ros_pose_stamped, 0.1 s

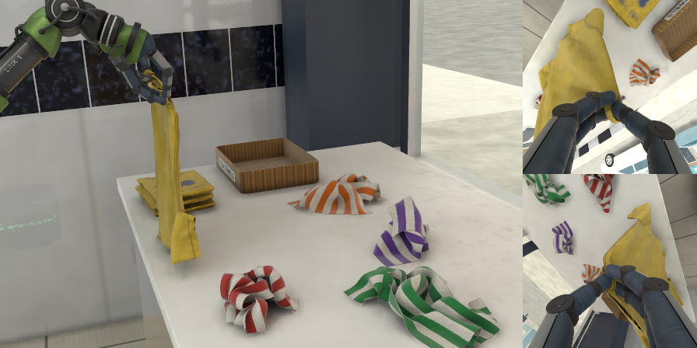R 537 -162 402, 47 9 -88, -83 39 -40, 0, tips 0 -5 146, 12 3 147, -12 6 147. L 536 93 402, 50 -12 -86, 71 63 33, 0, tips 0 5 145, 12 -1 147, -12 -6 147. Base. Camera 346 -1485 644, 27 91 -30, 95 -30 -5
right_pose: {position: {x: 0.5374, y: -0.1623, z: 0.4016}, orientation: {x: -0.545, y: 0.802, z: -0.097, w: 0.225}}
right_gripper: {position: 0.0000}
right_thumb: {thumb_x: 0.0000, thumb_y: -0.0050, thumb_z: 0.1462}
right_index: {index_x: 0.0115, index_y: 0.0034, index_z: 0.1474}
right_middle: {middle_x: -0.0115, middle_y: 0.0058, middle_z: 0.1471}
left_pose: {position: {x: 0.5365, y: 0.0928, z: 0.4017}, orientation: {x: 0.426, y: 0.864, z: 0.061, w: 0.261}}
left_gripper: {position: 0.0000}
left_thumb: {thumb_x: 0.0000, thumb_y: 0.0055, thumb_z: 0.1455}
left_index: {index_x: 0.0115, index_y: -0.0013, index_z: 0.1466}
left_middle: {middle_x: -0.0115, middle_y: -0.0058, middle_z: 0.1475}
base: {forward: 0.0000, left: 0.0000, turn_left: 0.000}

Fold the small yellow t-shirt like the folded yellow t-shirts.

right_pose: {position: {x: 0.5308, y: -0.1642, z: 0.4022}, orientation: {x: -0.543, y: 0.803, z: -0.096, w: 0.226}}
right_thumb: {thumb_x: 0.0000, thumb_y: 0.0216, thumb_z: 0.1296}
right_index: {index_x: 0.0115, index_y: -0.0178, index_z: 0.1352}
right_middle: {middle_x: -0.0115, middle_y: -0.0144, middle_z: 0.1363}
left_pose: {position: {x: 0.5295, y: 0.0911, z: 0.4025}, orientation: {x: 0.427, y: 0.864, z: 0.061, w: 0.261}}
left_thumb: {thumb_x: 0.0000, thumb_y: -0.0200, thumb_z: 0.1302}
left_index: {index_x: 0.0115, index_y: 0.0167, index_z: 0.1362}
left_middle: {middle_x: -0.0115, middle_y: 0.0154, middle_z: 0.1364}
base: {forward: -0.0002, left: 0.0000, turn_left: 0.000}
